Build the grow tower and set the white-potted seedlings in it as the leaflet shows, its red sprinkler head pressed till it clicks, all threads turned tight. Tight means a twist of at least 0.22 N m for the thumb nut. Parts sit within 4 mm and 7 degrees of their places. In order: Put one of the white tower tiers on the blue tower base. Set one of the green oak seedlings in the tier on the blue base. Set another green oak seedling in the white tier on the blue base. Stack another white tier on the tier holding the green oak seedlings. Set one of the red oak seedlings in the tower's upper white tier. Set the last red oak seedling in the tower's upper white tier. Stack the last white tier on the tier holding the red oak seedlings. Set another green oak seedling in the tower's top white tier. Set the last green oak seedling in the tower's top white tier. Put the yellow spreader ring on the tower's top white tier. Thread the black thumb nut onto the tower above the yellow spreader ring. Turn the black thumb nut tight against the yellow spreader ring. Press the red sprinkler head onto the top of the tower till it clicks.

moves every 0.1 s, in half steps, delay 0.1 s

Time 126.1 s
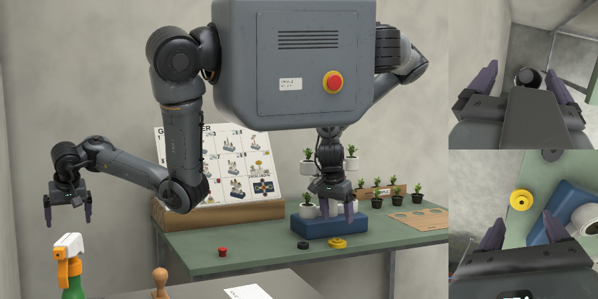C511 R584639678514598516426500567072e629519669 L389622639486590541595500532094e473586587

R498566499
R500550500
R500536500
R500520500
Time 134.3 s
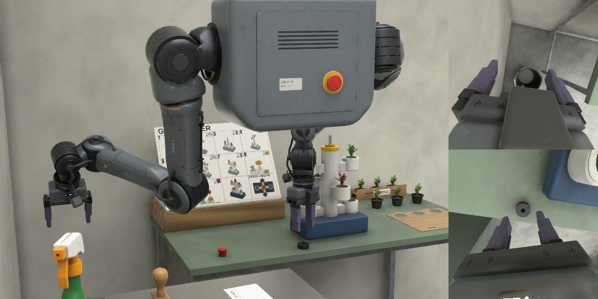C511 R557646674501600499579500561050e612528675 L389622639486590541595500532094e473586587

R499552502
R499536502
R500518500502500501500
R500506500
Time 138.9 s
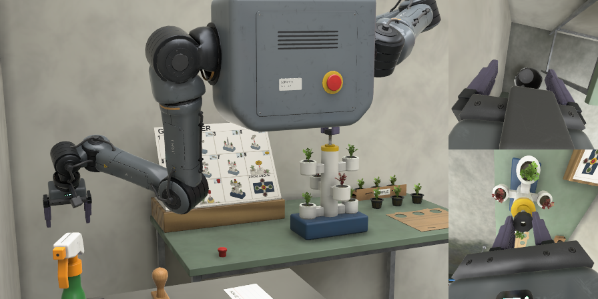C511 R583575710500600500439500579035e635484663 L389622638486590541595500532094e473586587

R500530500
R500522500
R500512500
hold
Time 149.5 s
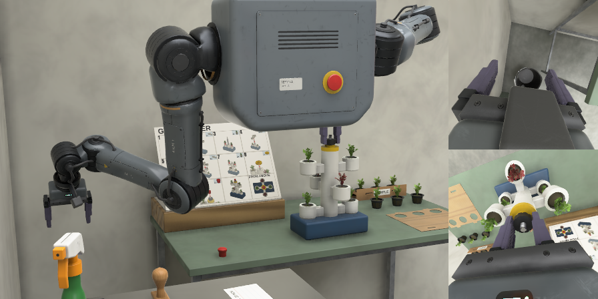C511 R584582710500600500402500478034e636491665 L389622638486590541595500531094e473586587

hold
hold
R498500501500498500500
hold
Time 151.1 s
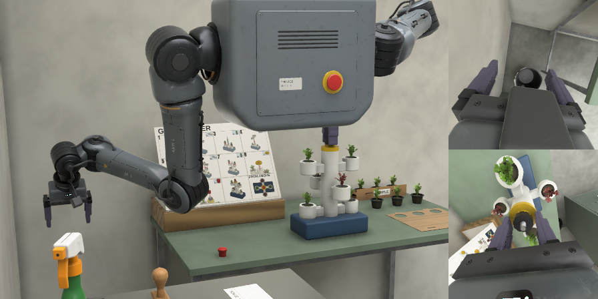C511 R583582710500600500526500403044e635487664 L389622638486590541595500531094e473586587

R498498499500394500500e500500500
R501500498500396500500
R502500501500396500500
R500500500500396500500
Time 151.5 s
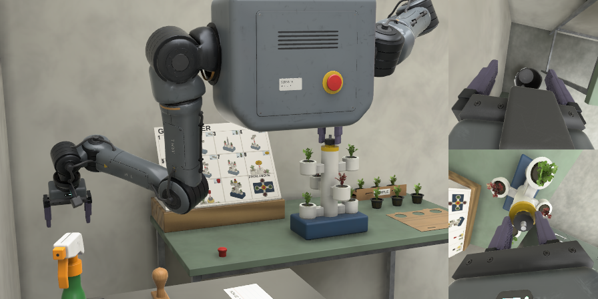C511 R583582710500600500587500451044e634486664 L389622638486590541595500532094e473586587

R498500499500396500500e502504501
R500500500500396500500
R502500501500396500500
R500500500500396500500e500502500
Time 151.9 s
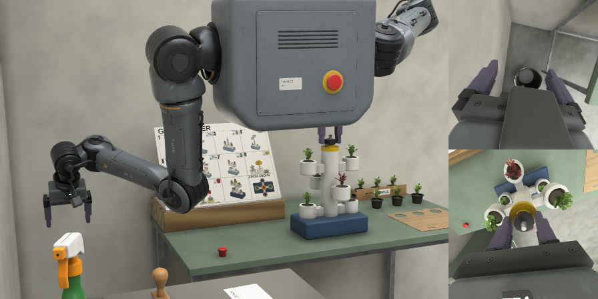C511 R583582710500600500596500528044e634486664 L389622638486590541595500531094e473586587

R500500500500396500500
R500500500500396500500
R500498500500396500500e500500500
R500500500500396500500
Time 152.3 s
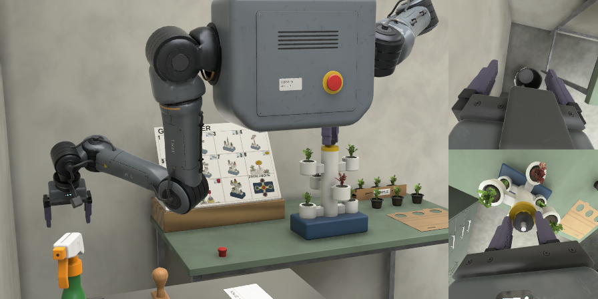C511 R583582710500600500539500592044e634485664 L389622638486590541595500532094e473586587

R500500500500396500500
R500500500500396500500
R500500500500396500500e502504501
R500500500500420500460
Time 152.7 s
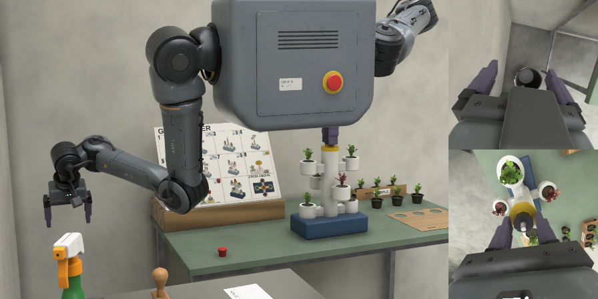C511 R583582710500600500471500596044e634484664 L389622638486590541595500532094e473586587

R500500500500462500460
R500500500500490500460
R500500500
hold
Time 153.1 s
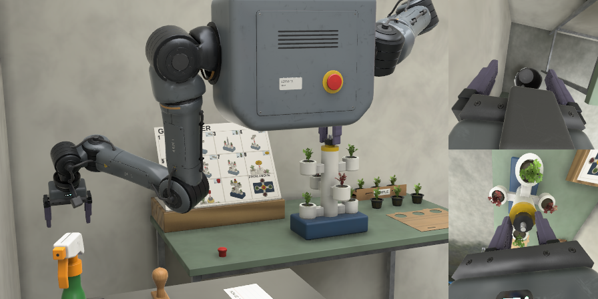C511 R583582710500600500438500579044e634485664 L389622638486590541595500531094e473586587

hold
hold
R500500500500500500460
R500500500500500500490
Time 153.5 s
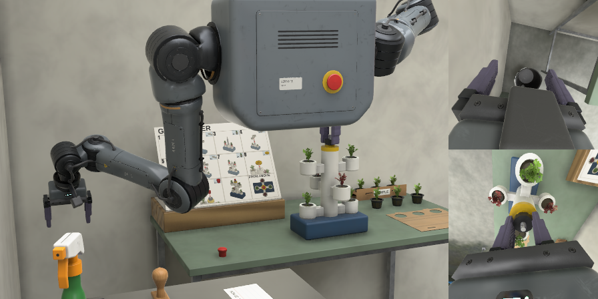C511 R583582710500600500438500579034e634485664 L389622638486590541595500531094e473586587

R500500500500500500490
R500500500500524500490
R500500500500566500500
R500500500500594500500
R500500500500602500500
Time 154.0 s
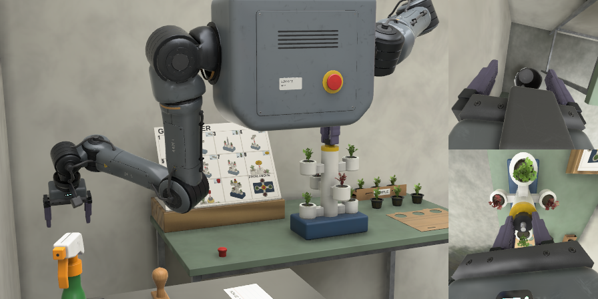C511 R583582710500600500458500591034e634486664 L389622638486590541595500532094e473586587

R500500500500604500500
R500500500500604500500
R501500498500604500500
R501500498500604500500e502504499
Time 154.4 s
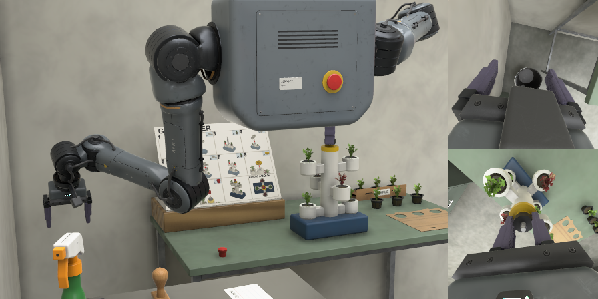C511 R583582710500600500535500594034e635490665 L389622638486590541595500532094e473586587

R501500498500604500500
R501500498500604500500
R499500498500606500500
R499500498500606500500e498492499
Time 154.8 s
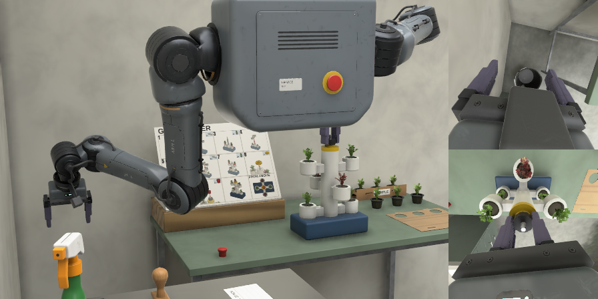C511 R583582710500600500591500542034e636492665 L389622639486590541595500532094e473587587

R499500498500604500500
R499500498500604500500
R499500498500604500500e502506501
R499500498500604500500e498490499
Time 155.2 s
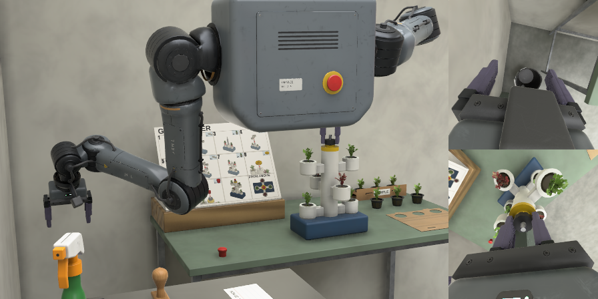C511 R584582710500600500589500455034e636492665 L389622639486590541595500532094e473586587

R499500498500604500500
R499500498500604500500e500500500
R496500499500604500500
R496500499500604500500e498496501
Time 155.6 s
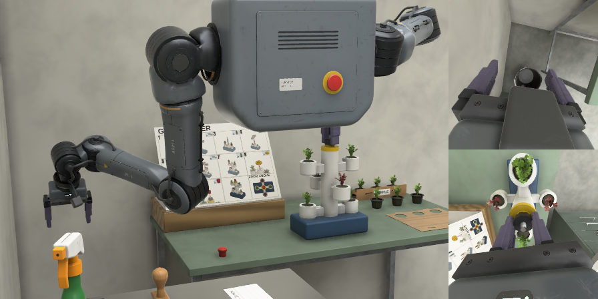C511 R584582710500600500540500408034e636492665 L389622638486590541595500532094e473586587

R496500499500604500500e498492499
R498500499500604500500
R498500499500604500500
R498500499499604502500e500498500
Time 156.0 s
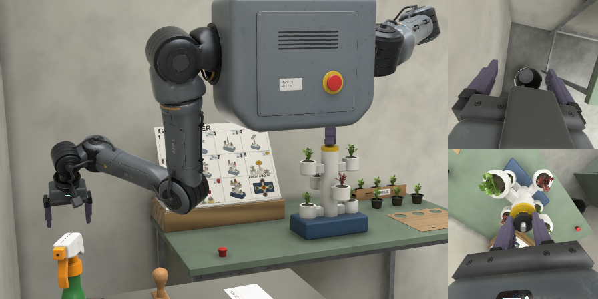C511 R584582710501600500454500411034e636493665 L389622638486590541595500532094e473587587

R498500499500604500500e498488499
R498500501500604500500
R498500501500582500500
R498500501500540500500
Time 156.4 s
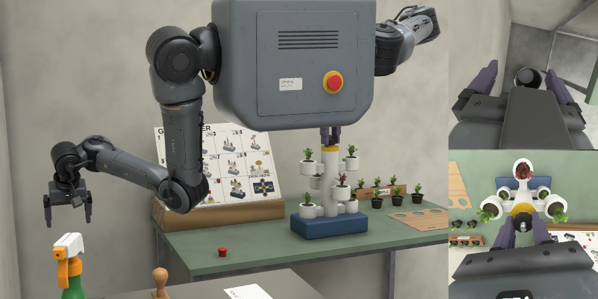C511 R584582710500600500408500461034e636492665 L389622638486590541595500531094e473586587

hold
hold
R498500501499498502510
hold
hold
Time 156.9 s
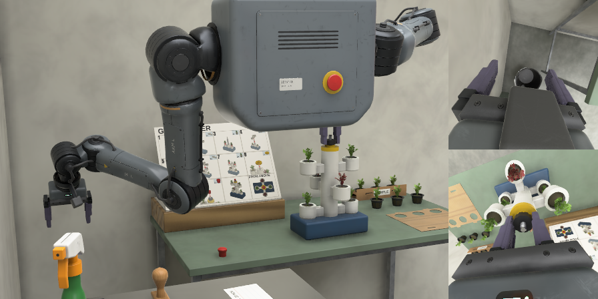C511 R584582710501600500402500478034e636493665 L389622638486590541595500531094e473586587

hold
hold
R500500500500500500500
R502500499500494500500e501492498
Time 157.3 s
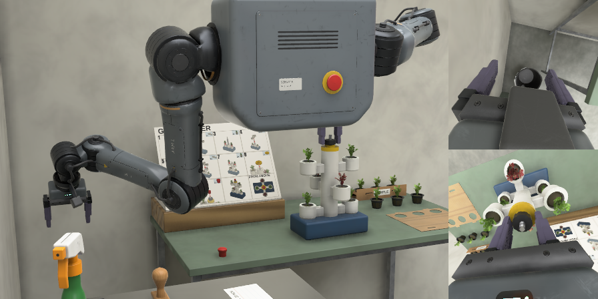C511 R583582710500600500403500478044e636493665 L389622638486590541595500532094e473586587

R500500500500456500500e501490498
R500500500500416500500
R500500500500398500500e496486499
R500498500500396500500
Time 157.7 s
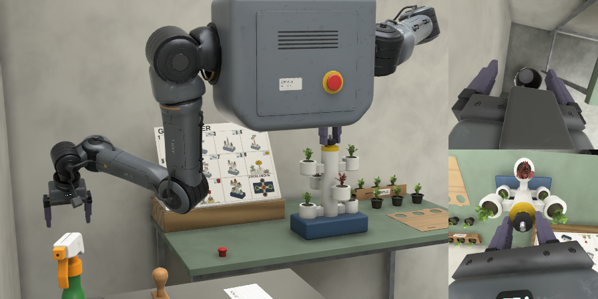C511 R583582710500600500420500440044e636492665 L389622638486590541595500531094e473586587

R500498500500396500500
R500500500500396500500
R500502500500396500500e496486499
R500500500500396500500
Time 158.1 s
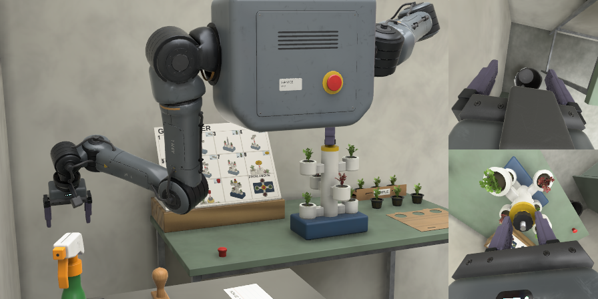C511 R583582710500600500487500401044e635489664 L389622638486590541595500531094e473587587

R500498500500396500500
R500500500500396500500e494486500
R500500500500396500500
R500500500500396500500e502504501
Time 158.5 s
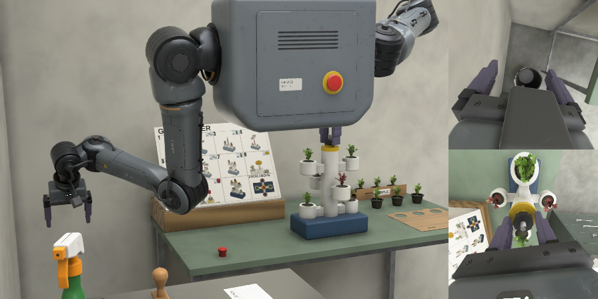C511 R583582710500600500569500428044e634485664 L389622638486590541595500532094e473586587

R500500500500396500500
R500500500500396500500
R500500500500396500500e500500500
R500500500500396500500
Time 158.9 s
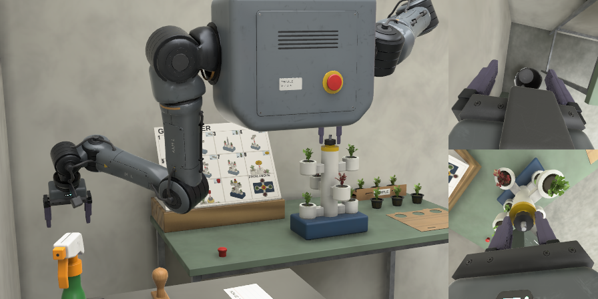C511 R583582710500600500599500488044e634486664 L389622638486590541595500531094e473586587

R500500500500396500500
R500500500500396500500
R500500500500396500500e502506501
R500500500500394500500
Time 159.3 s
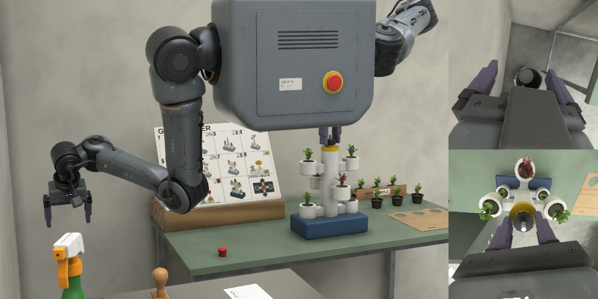C511 R583582710500600500578500562044e634485664 L389622638486590541595500532094e473586587

R500500500500396500500
R500500500500396500500e500500500
R500500500500396500500
R500500500500396500500
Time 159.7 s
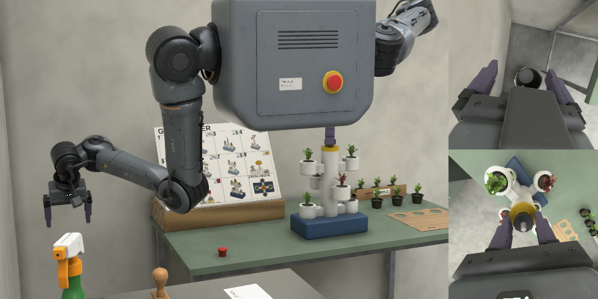C511 R583582710500600500510500599044e634486664 L389622638486590541595500531094e473586587

R500500500500396500500
R500500500500402500460
R500500500500440500460
R500498500500480500460
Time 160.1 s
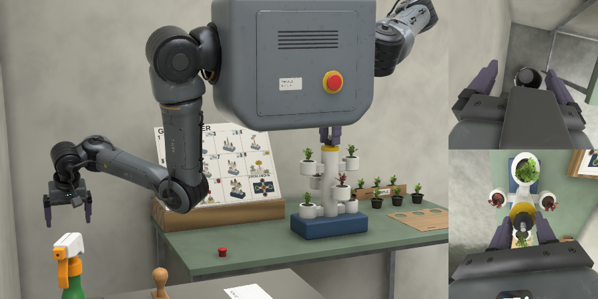C511 R583582710500600500441500581044e634484664 L389622638486590541595500531094e473586587

hold
R500500500500500500465
hold
R500500500500508500500
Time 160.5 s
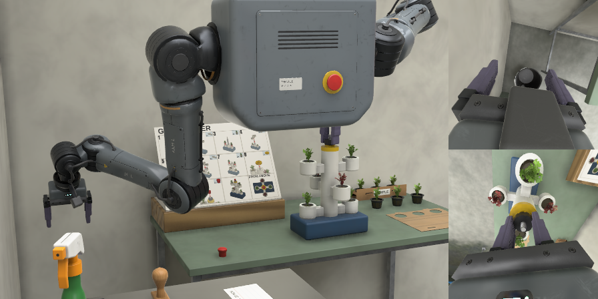C511 R583582710500600500438500579034e634484664 L389622638486590541595500531094e473586587

R500500500500544500500
R500500500500582500500
R500500500500600500500e504512501
R500500500500604500500
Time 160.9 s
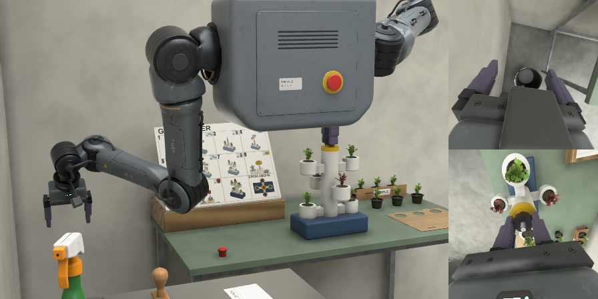C511 R583582710500600500476500597034e634485664 L389622638486590541595500532094e473586587

R500500500500604500500
R500500500500604500500e504508499
R501500498500604500500
R501500498500604500500
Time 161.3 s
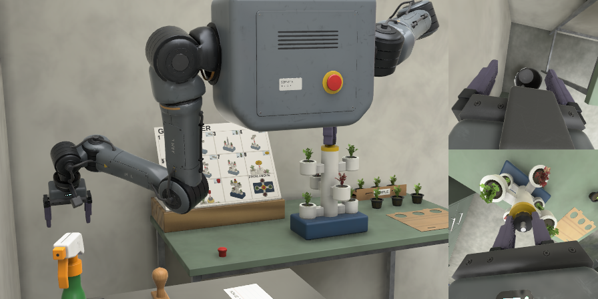C511 R583582710500600500552500585034e635488665 L389622639486590541595500532094e473586587

R501500498500606500500
R501500498500606500500e504508499
R499500498500604500500
R499500498500604500500
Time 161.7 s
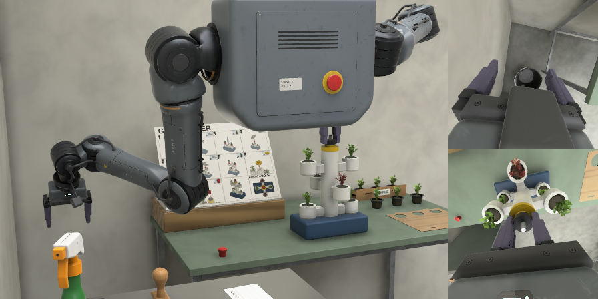C511 R583582710500600500598500522034e636491665 L389622639486590541595500532094e473586587

R499500498500604500500
R499500498500604500500e502498499
R499500498500604500500e498490499
R499500498500604500500
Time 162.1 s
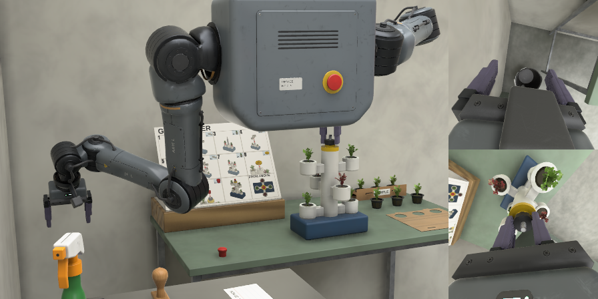C511 R584582710500600500584500446034e636492665 L389622639486590541595500531094e473586587

R497500497502604501500e502504499
R496500499502604501500
R496500499500604500500e498492499
R496500499502604501500
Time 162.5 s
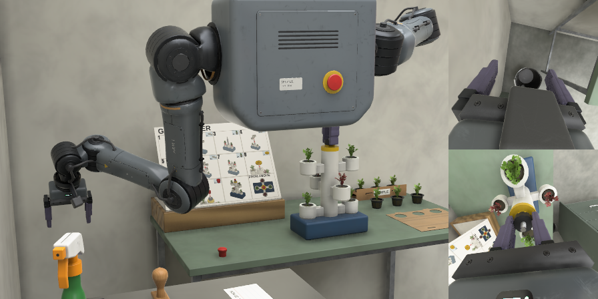C511 R584582710500600500521500402034e636493665 L389622639486590541595500531094e473586587

R496500499502604501500e502502499
R496500499502604501500
R498500499502604501500e498492499
R498500499502604501500
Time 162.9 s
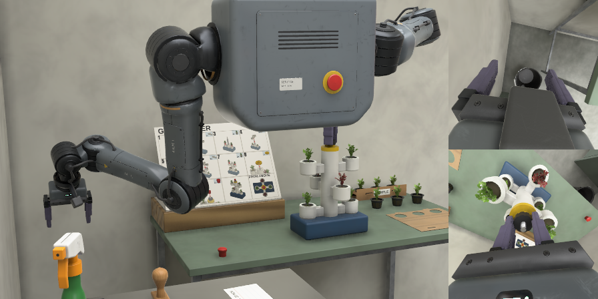C511 R584582710500600500445500416034e636493665 L389622638486590541595500531094e473586587

R498500501502604501500
R498500501500598500500e502508501
R498500501500562500500
hold
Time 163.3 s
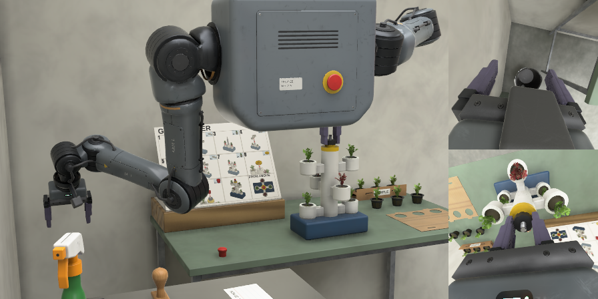C511 R584582710500600500403500474034e637493665 L389622638486590541595500531094e473586587

hold
hold
R498500501501500498510
hold
hold
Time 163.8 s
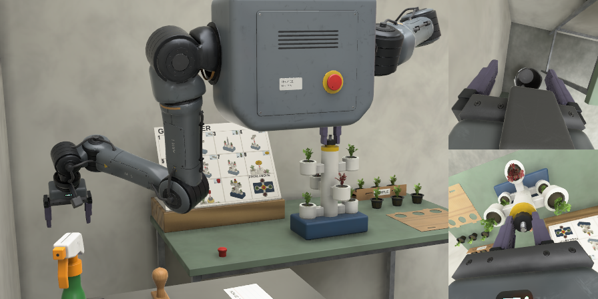C511 R584582710500600500402500478034e637493665 L389622638486590541595500531094e473586587

hold
hold
R500500500
R502500499500476500500
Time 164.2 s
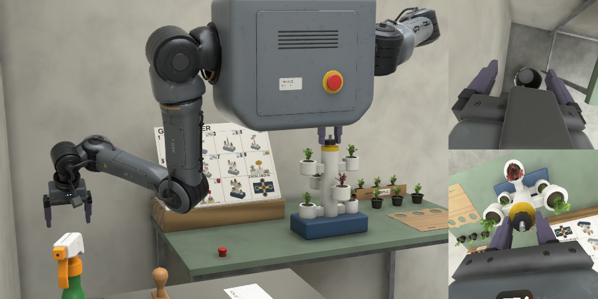C511 R583582710500600500402500478044e636493665 L389622638486590541595500532094e473586587

R502500501500434500500
R500500500500406500500e498490499
R500500500500396500500
R500500500500396500500e496486499
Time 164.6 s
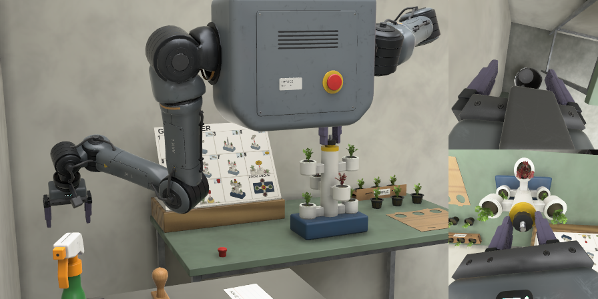C511 R583582710500600500420500440044e636492665 L389622638486590541595500532094e473586587

R500500500500396500500
R500498500500396500500
R500500500500396500500e494484500
R500500500500396500500
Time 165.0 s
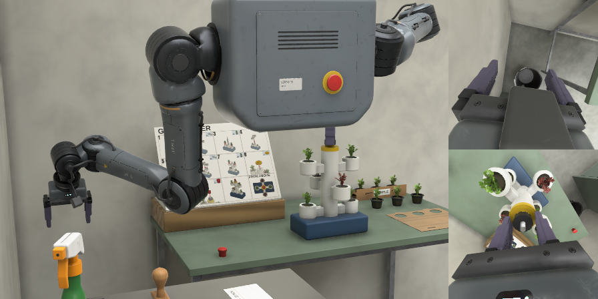C511 R583582710500600500487500401044e636490664 L389622638486590541595500532094e473586587

R500500500500396500500
R500500500500396500500
R500500500500396500500e494486500
R500500500500396500500
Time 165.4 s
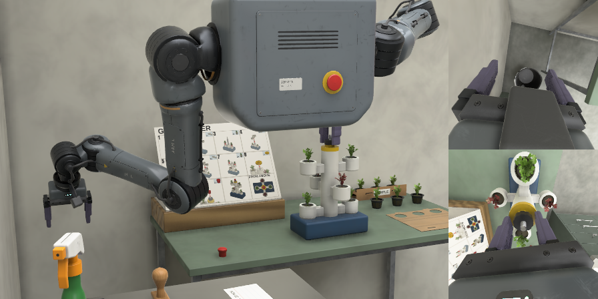C511 R583582710500600500561500421044e635487664 L389622638486590541595500531094e473586587

R498500499500396500500e500500500
R500500500500396500500
R500500500500396500500
R500500500500396500500e502504501
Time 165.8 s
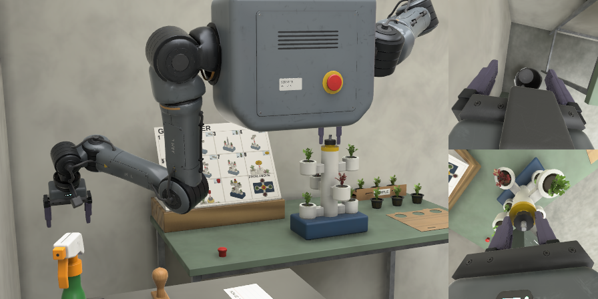C511 R583582710500600500599500488044e634486664 L389622638486590541595500532094e473586587

R500500500500396500500
R500500500500396500500
R500498500500396500500e500502500
R500500500500396500500
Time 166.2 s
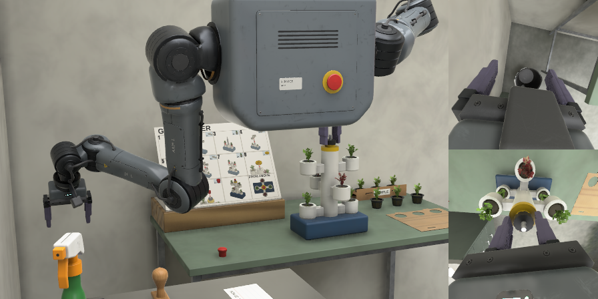C511 R583582710500600500572500570044e634486665 L389622638486590541595500531094e473586587

R500502500500396500500
R500500500500394500500
R500498500500396500500e502502499
R500498500500396500500
